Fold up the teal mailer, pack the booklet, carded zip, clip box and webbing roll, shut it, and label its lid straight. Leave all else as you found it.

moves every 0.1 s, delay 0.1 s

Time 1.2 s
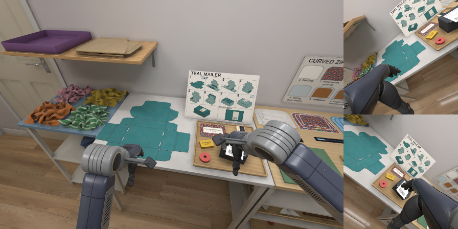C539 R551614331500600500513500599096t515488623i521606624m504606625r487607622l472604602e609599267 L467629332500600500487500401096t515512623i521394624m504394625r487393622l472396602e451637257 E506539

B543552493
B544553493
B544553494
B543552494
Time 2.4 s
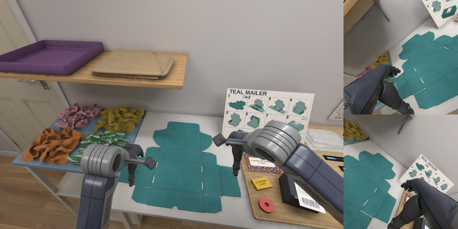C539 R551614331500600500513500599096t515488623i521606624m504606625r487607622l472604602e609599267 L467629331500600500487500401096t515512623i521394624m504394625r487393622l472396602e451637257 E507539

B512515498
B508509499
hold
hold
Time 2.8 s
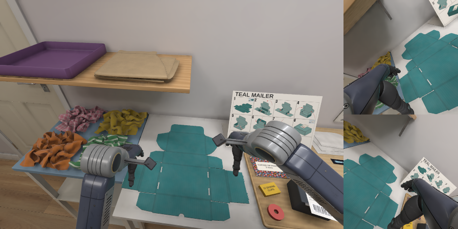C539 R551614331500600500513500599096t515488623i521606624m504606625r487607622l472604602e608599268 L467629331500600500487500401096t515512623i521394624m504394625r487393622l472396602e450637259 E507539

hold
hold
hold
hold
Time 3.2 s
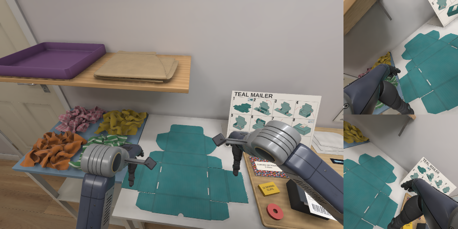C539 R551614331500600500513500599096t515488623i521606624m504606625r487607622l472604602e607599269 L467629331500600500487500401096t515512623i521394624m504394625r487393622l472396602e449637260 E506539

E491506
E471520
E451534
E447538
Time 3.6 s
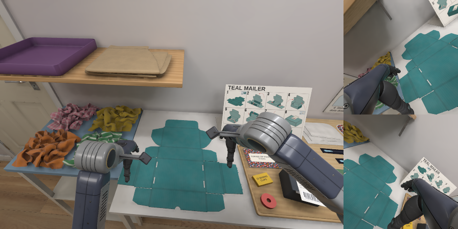C542 R544613335500600500506500600096t515488623i521606624m504606625r487607622l472604602e604598277 L460628329500600500494500400096t515512623i521394624m504394625r487393622l472396602e447636257 E503542

E462527
hold
hold
hold
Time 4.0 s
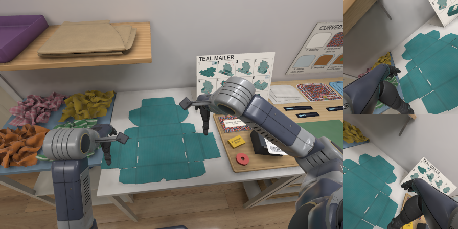C548 R526611342500600500490500599096t515488623i521606624m504606625r487607622l472604602e595596294 L444626323500600500510500401096t515512623i521394624m504394625r487393622l472396602e443634249 E493548

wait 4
Li499500500m500507500r500502500
Li497500500m500533494r500520501l501508504
Li495500500m501555473r501552487l503537506
Li495500500m502550457r502562457l507561486
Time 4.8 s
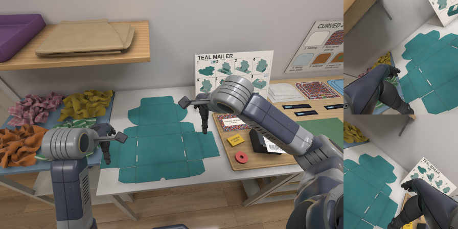C549 R526611342500600500489500599096t515488623i521606624m504606625r487607622l472604602e595596295 L444626323500600500511500401096t515512623i520394624m504406625r487399622l472397603e443634249 E493549

Lm502527461r502541447l506553460
Ll504526456
Lm500503492r501501488
Lm500500495r501500498
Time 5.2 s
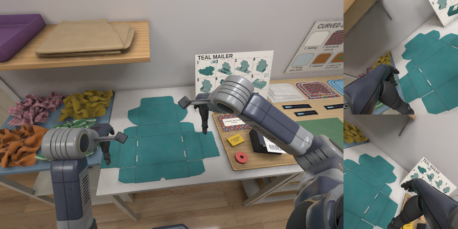C549 R526611342500600500489500599096t515488623i521606624m504606625r487607622l472604602e595596295 L444626323500600500511500401072t515512623i515395624m506456580r490460571l479462571e443634249 E493549

Lr500500498l501500498
Lr500499496l500499496
Ri499500500m500490500r500497501 Lr500500498l501500498
Ri497500500m500466493r500476499l501488505 Lr500500499l500500498
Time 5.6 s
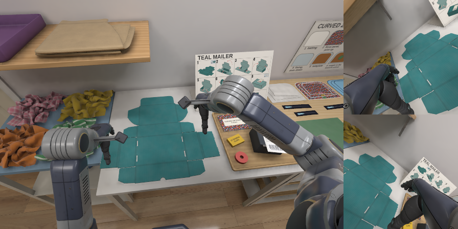C549 R526611342500600500489500599096t515488623i521606624m504606625r487607622l472604602e595596295 L444626323500600500511500401072t515512623i515395624m506456575r490460567l479462562e443634249 E493549

Ri495500500m501445471r501442481l505457504 Ll500500499
Ri495500500m502452457r502441455l507438480
Rm501474462r503463451l505451456
Rl503479459
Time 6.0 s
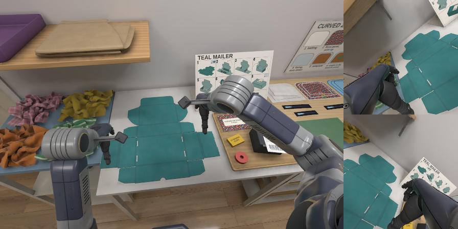C549 R526611342500600500489500599075t515488623i516605624m505551598r488549602l476559604e595596295 L444626323500600500511500401072t515512623i515395624m506456575r490460566l479461560e443634249 E493549

Rm501498493r501499489l501498479
Rm501500495r500500497l500501492
Rr500500498
R500503501501497500500t500506502i500488502r500501496l500501497 L499502502501503500500t500494502i500512502
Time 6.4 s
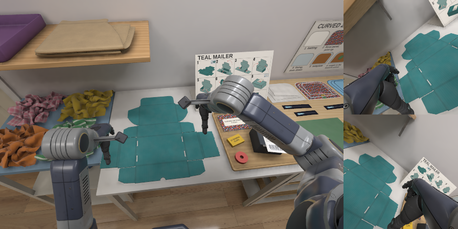C549 R526611342500600500489500599072t515488623i515605624m506543577r490539570l479538563e595596295 L444626323500600500511500401072t515512623i515395624m506456575r490460566l479461560e443634249 E493549

R500511508501490501500t500512501i500483498 L498508511502510500500t500488501i500517498
R500519514502484501500i500485496 L496513518502516499500i500515496
R501521516503481501500t500510499i500488487 L496514520502519499500t500490499i500512487
R500521516503481501500t500509495i501488485 L495513521503519499500t500491495i501512485
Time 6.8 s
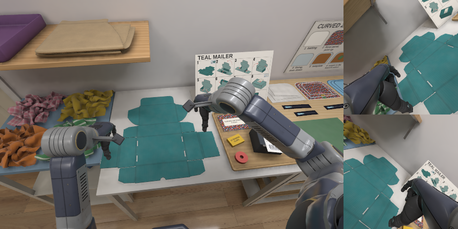C549 R526615346499600501476499597052t515498625i515588622m507544574r490540566l479539560e597599290 L443629328501600501496501400053t515502625i515412622m506456575r490460566l479461560e443634249 E493549

R500521515503481502500t500512488i501489488 L495513520503519499500t500488488i501511488
R500521515503481502500t500512484i501490495e505504489 L495514520503519499500t500488484i501510495
R500521515503482501500t501510487i501494499 L496514520503518499500t501490487i501506499
R501521516503482501500t501511493i501495500 L496514520503518500500t501489493i501505500
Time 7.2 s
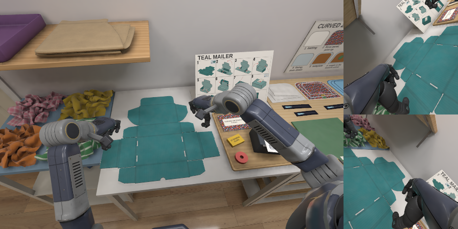C549 R526625354496600504448494585031t516513613i516574608m507544574r490540566l479539560e600602284 L442635338503600504467505406031t516487613i516426608m506456575r490460566l479461560e441633253 E493549

R501521516502481502500t501510498i500496500 L495514520504519500500t501490498i500504500
R501521516502481502500t500501499i501496499m500500499r500500499 L495514520504519499500t500499499i501504499m500500499r500500499
R500521515503482501500t500496500i500499500m499500500 L495514520503518499500t500504500i500501500
R500521515503482501500t500500499 L495513521503518499500t500500499
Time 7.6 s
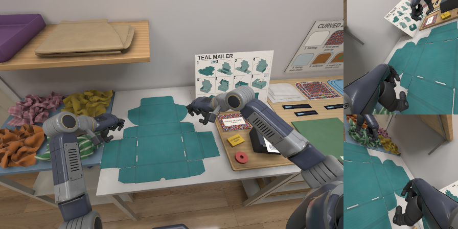C549 R526635361493600506426491567017t517524607i517568607m507544574r490540566l479539560e599602284 L440642347506600508441510420017t517476607i517432607m506456574r490460566l479461560e438631260 E493549

R500521515503481501500t500503500 L496513521503518499500t500497500
R500521516503481502500t501505500 L496514520503519500500t501495500m500500501
R500521516503481502500t500502500i500497500 L495514520503519500500t500498500i500503500
R501521515503481501500t500507498i501492497m501500497r500500498l500500498 L495513520503518500500t500493498i501508497m500500498r500499498l500499498
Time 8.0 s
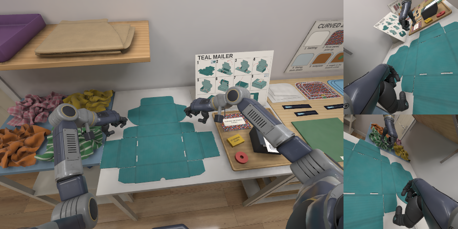C549 R526645369489599507411487543017t517524606i517568608m506544574r490540566l479539560e594603289 L438648357509599509421513440017t517476606i517432608m506456574r490460566l479461560e433626271 E493549

R501521516503481500500t500500499i500499500m501500500r500500501l500499500 L496514520503518499500t500500499i500501500m500501500r500500501l500499500
R500517513503484501500t500500501i499503501m500500501r500500501l500500501 L496512517503516499500t500500501i499497501m500500501r500500501
R500508506l500500501 L498505508m500500501
Rt500500501 Lt500500501
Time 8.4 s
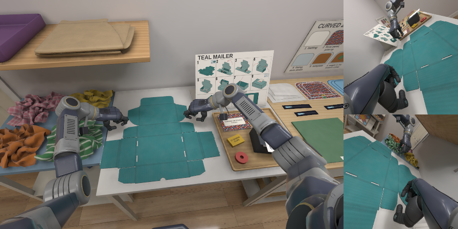C549 R526654376485599507403484516013t517526606i517565607m506543574r490540566l479539560e584602298 L437655366513599510408516464013t517474606i517434607m506457574r490460566l478461559e428616283 E493549

hold
L500499498
hold
hold
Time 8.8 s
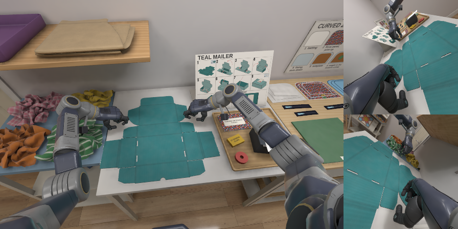C549 R527654376485599508403484515014t517526607i517568608m506543574r490540566l478539560e584602299 L437655367513599511408516465014t517474607i517432608m506457574r490460566l478460559e427616284 E493549

R500517498 L505518499500501500500
R502533496e491507500 L510534498
R501532496 L509532498
R500522498 L505521499
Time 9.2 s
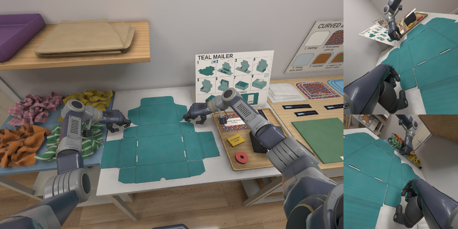C549 R527662375485599507402484515014t517526607i517568608m506543574r490540566l478539560e582604298 L439663367513599510407516466014t517474607i517432608m506457574r490460566l478460559e428616283 E493549

R496511498 L504511499
R494502498 L506503499
R492502498 L508503499
R493502498t501499501 L508503499t501501501
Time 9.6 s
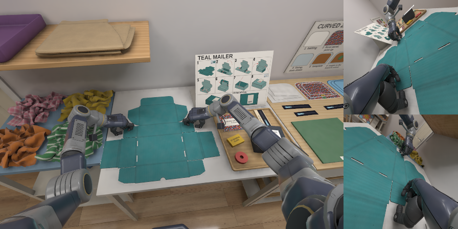C549 R526668376485599508402484515014t516527606i517568608m506543574r490540566l478539560e580605299 L441668367513599511407516466014t516473606i517432608m506457574r490460566l478460559e429617284 E493549

R494502498 L506503499
R495502498 L505503499
R495497498500499503500 L505498499500501497500
R495492498501499505500 L505492498501501495500t502499500
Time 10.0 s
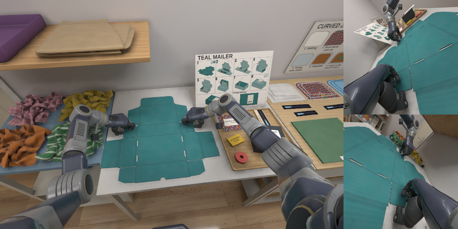C549 R525668376486599508402484516015t516525607i517568608m506543574r490540566l478539560e579605300 L442668368512599511407515466016t516475607i517432608m506457574r490460566l478460559e430617284 E493549

R495486498501500507500t502502499 L505487499503500493500t502498499
R493481497501500508500 L506482498503500492500t502497498
R491480496501499509500t502504497 L509480498503500492500t501495497
R489481495501499510500t502505497 L511482499503501491500t502494497
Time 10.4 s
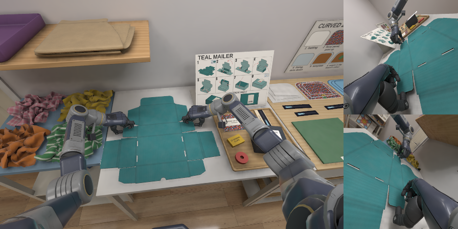C549 R524663375477597509404476515018t517523608i517568608m506543574r490540566l478539560e581606297 L443663367521597514409525467018t517477608i517432608m506457574r490460566l478460559e430617282 E493549

R487484496501499509500t502506497 L513485499503501491500
R488488497501500508500 L511488499502500492500t502494498
R499496498t502505500 L500496498
R511503499e503497501 L491503497500499499500t502496500
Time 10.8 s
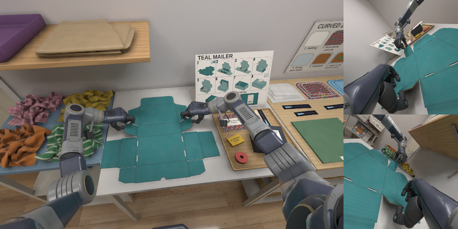C549 R520655375465593511408463513014t517526604i517568608m506543574r490540566l478539560e581608296 L447655368533593518412537469015t517474605i517432608m506457574r490460566l478460559e430618283 E493549

R513506500t500500501e502496503 L500503498500495502500t500500501
R510508499t499498501 L515501498499490504500t499502502
R508510499t499497501 L523501498498488504500t499503502
R506510499 L524501499498487504500t499502501
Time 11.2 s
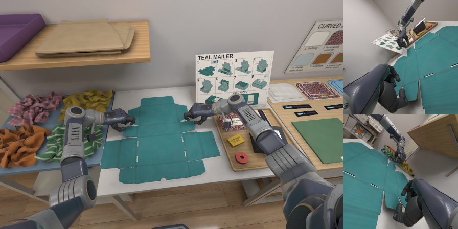C549 R525658375464592511408462513012t518528606i517568608m506543574r490540566l478539560e582608295 L448657367529594519414534462012t518471606i517432608m506457574r490460566l478460559e433621278 E493549

R503510499500500499500 L525506499497487504500
R500510499500500498500 L525511499497486504500
R498510499500500497500 L525513499497486504500
R498509499 L523511498497488504500
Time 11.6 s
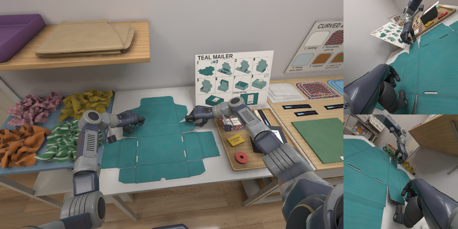C549 R526663375465593511408463514014t517527606i517568608m506543574r490540566l478539560e580608296 L458660367519596520422527443014t517473607i517432608m506457574r490460566l478460559e440627270 E493549

R499505499500500499500 L514506499499492503500
R500501499500500499500
hold
R499500499
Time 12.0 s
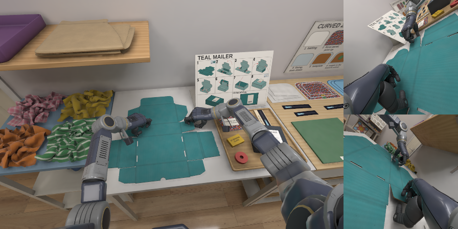C549 R526666375467594511407466514014t517527606i517568608m506543574r490540566l478539560e578608297 L465663367512597519429522433014t517473607i517432608m506457574r490460566l478460559e443629266 E493549

hold
hold
L500499498
Rt499499501
hold
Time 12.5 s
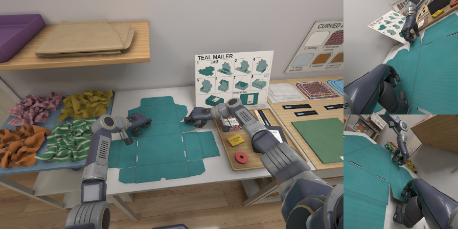C549 R526666375467594511407466514014t518527606i517568608m506543574r490540566l478539560e579608297 L465663367512597519429522434014t517473607i517432608m506457574r490460566l478460559e443629266 E493549

hold
Rt499499500 L500505499
L500511499
L500513499
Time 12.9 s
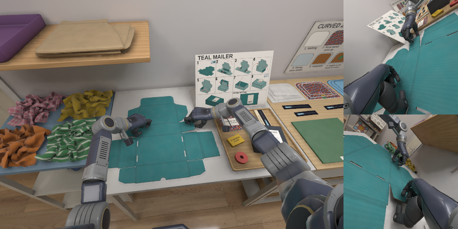C549 R526666375467594511407466514014t517526607i517568608m506543574r490540566l478539560e579608297 L465665367512597519429522434014t517473607i517432608m506457574r490460566l478460559e443629266 E493549

R498500499 L499512500
R491500498 L499510499
R483498499500500501500
R480490500500503504500 Lt500501500
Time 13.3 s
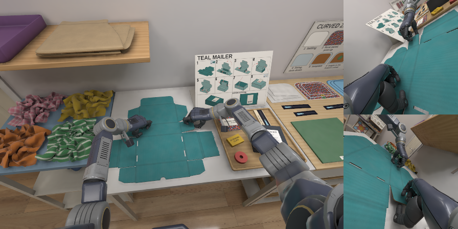C548 R523666376467594511407466513015t516526607i517568608m506543574r490540566l478539560e578608298 L464667368512597520429522433014t517473606i517432608m506457574r490460566l478460559e442629267 E493549

R481481500501506506500
R481477499501508505500t501501500e509509486
R479478498501510504500e509508486
R475485498501512502500t501501499
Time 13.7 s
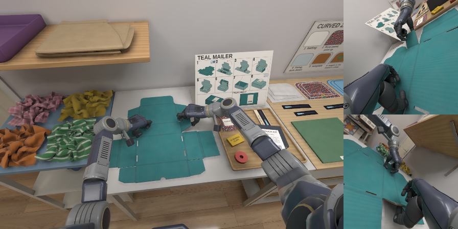C549 R514657376462591515411459522015t517525607i517568608m506543574r490540566l478539560e579611294 L464666368511598519429521433014t518474606i517432608m506457574r490460566l478460559e442629267 E493549

R471493498500513499500
R469500498498513497500t501502499 Lt499501501
R468507497498512496500t503505497
R473514498497510494500
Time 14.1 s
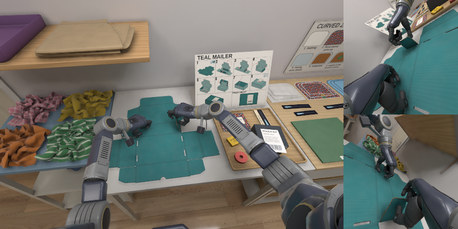C548 R502656375468592521416462539015t517525607i517568608m506544575r490540566l478539560e579614290 L464667368511598519429521433014t517474606i517432608m506457574r490460566l478460559e442629267 E493549

R479520499496508492500e493493513
R487524500495505491500e492491516
R494524500495503491500e490492515 L498506498
R497515500497502494500 L494494498501503497500
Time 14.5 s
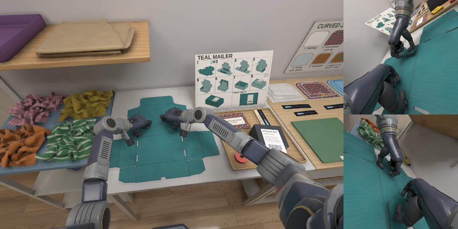C548 R495665375481597517417475550013t518528605i517568608m506544574r490540566l478539560e576612295 L465666368511598519429521433014t517474606i517432608m506457574r490460566l478460559e443629267 E493549

R499509499 L488481499501506497500
Rt499499502 L478479501502511496500
Rt499499503 L470487502503515496500t500500499
Rt499498503 L466492502503516496500
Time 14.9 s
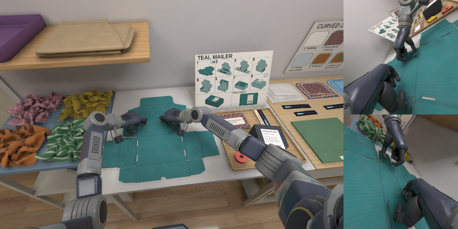C548 R495666375485598515417479552013t518528603i517568608m506544574r490540566l478539560e575610298 L458660368517597519422525443015t517474607i517432608m506457574r490460566l478460559e440627271 E493549

Rt499498504 L465493501503516496500
L462501498502516495500
Rt499497505 L462510496502514496500
L480517497501508498500
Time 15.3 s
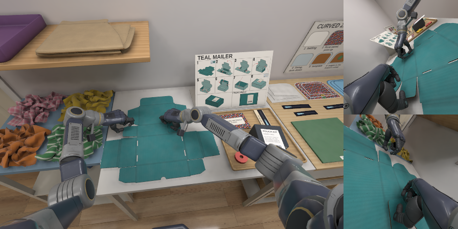C548 R495666375485598515417479552013t518528604i517568608m506544574r490540566l478539560e575610298 L442659368528594517413533464015t517474606i517432608m506457574r490460566l478460559e431619281 E493549

Rt499496505 L501520500
R500508499t498496505 L515513502500500500500
Rt498496506 L521501503
L521490502501497497500
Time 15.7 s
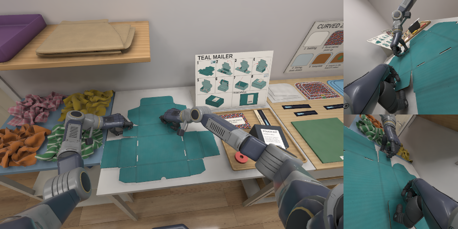C548 R495665375485598515417479552013t518527605i517568608m506544574r490540566l478539560e575610298 L443665368531594517412535469015t517474606i517432608m506457574r490460566l478460559e428616284 E493549

Rt498496505 L519482503502494494500
Rt498495505 L518479503503491495500
L520479504502489497500t501499501
L525485505500488498500
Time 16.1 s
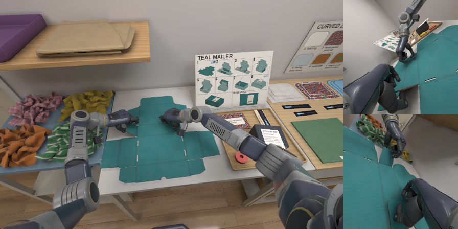C548 R495665375485598515417479552014t517527606i517568608m506544574r490540566l478539560e575610298 L452658369534591523418541461015t517475606i517432608m506457574r490460566l478460559e434621279 E493549

L528493505499488500500
L529502505498488503500
L528508505497488504500t500498499
Rt498495504 L524515505496490505500
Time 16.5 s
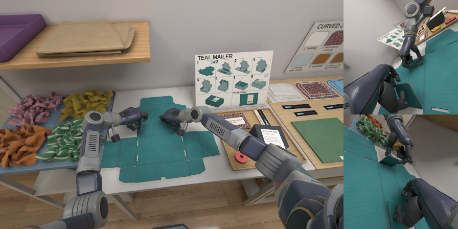C548 R495665376485598515417479552014t517527606i517568608m506544574r490540566l478539560e575610298 L464656371528592527426538445015t517475607i517432608m506456574r490460566l478460559e441626272 E493549

L519520504495492507500t500498499
Rt498494504 L512525503493495508500
L506525502493497508500
L502515501496498505500t501500500
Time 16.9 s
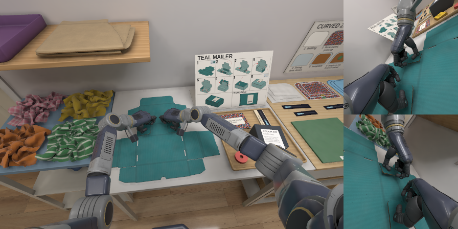C548 R495665376485598515417479552014t517527606i517568608m506544574r490540566l478539560e575610298 L471665373515597521429525434013t517473606i517432608m506456574r490460566l478460559e444627271 E493549

L501509499498500502500
L501508499
Lt501502503
hold
Lt501503504
